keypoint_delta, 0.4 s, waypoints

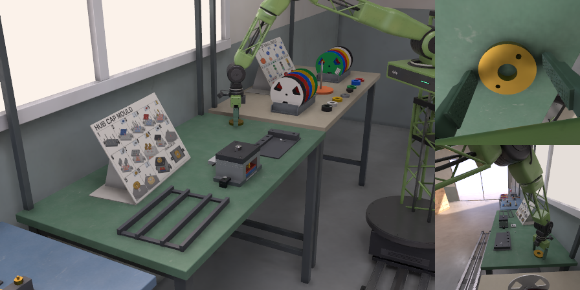R 78 777 2256, 0 100 0, 8 0 100, 90. Base. Camera 788, -1 37 93, 100 2 0

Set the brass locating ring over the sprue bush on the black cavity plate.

R500500500502501530497501470 B500500500
